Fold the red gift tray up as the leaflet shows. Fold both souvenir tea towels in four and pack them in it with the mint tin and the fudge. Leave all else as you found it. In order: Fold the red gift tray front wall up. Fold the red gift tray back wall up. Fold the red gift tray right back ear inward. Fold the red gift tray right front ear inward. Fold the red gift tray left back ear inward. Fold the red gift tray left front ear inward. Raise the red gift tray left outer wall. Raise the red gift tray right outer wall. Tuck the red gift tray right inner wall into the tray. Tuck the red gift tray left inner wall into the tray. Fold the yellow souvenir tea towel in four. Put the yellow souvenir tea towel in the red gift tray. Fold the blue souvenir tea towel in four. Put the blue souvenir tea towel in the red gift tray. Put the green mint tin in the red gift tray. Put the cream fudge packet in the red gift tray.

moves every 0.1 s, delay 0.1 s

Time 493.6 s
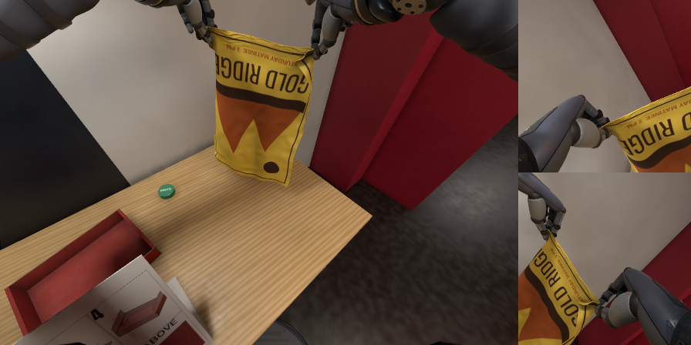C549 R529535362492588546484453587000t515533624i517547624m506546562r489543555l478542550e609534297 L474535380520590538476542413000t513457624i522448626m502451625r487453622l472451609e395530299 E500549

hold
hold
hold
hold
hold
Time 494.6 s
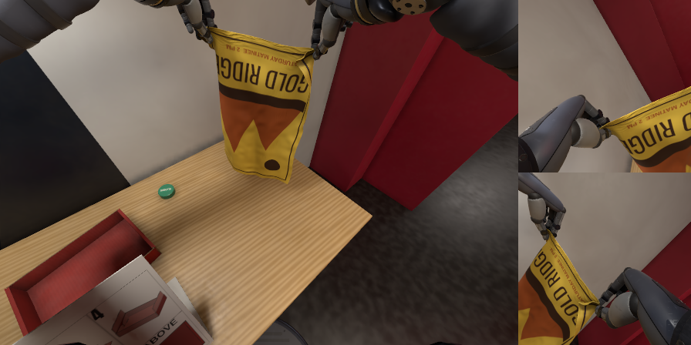C549 R529535362492588546484453587000t515533624i517547624m506546562r489543555l478542550e609534297 L474535380520590538476542413000t513457624i522448626m502451625r487453622l472451609e395530299 E500549

hold
hold
hold
hold
hold
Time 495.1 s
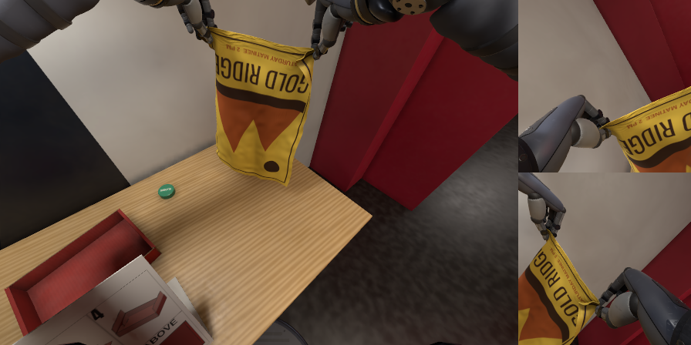C549 R529535362492588546484453587000t515533624i517547624m506546562r489543555l478542550e609534297 L474535380520590538476542413000t513457624i522448626m502451625r487453622l472451609e395530299 E500549

hold
hold
hold
hold
hold
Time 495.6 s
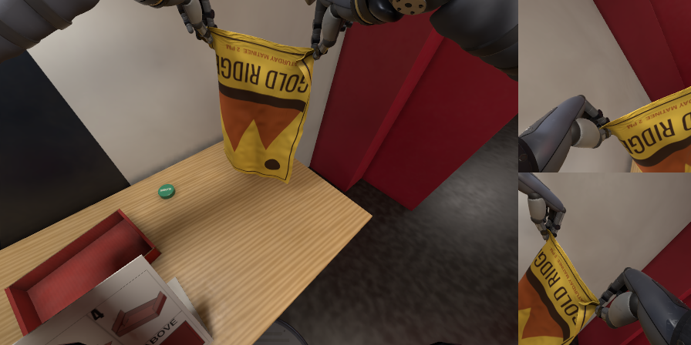C549 R529535362492588546484453587000t515533624i517547624m506546562r489543555l478542550e609534297 L474535380520590538476542413000t513457624i522448626m502451625r487453622l472451609e395530299 E500549

hold
R493501488499500500500 L496502494498503502500
R486503477498501500500 L493503488497506503500
R483504472498501499500 L490503485496507503500
R482504471498501499500 L490503485496507503500
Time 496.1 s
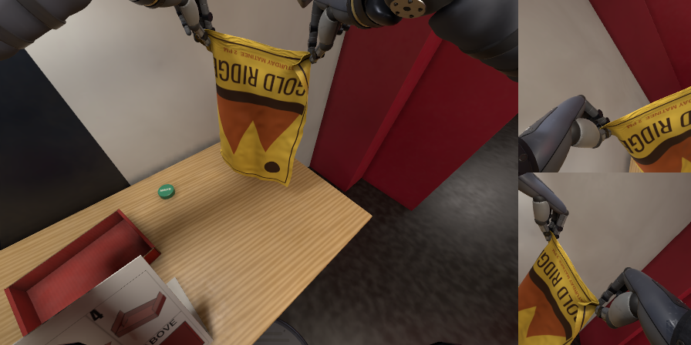C549 R525536356492589545485455588000t515533624i517547624m506546562r489543555l478542550e607532299 L472536377519592535470539413000t513457624i522448626m502451625r487453622l472451609e392531296 E500549

R483504472498501499500 L491504487496507504500
R484504473498501500500t502519494i504482492m500500501 L492505487496506504500
R485504473498501500500t501518494i503484492e487488505 L492504487496506504500
R484504473497500499500e486487505 L492503486496507504500
R483504472497500499500t502520493i504483491e484488506 L491503486496507504500
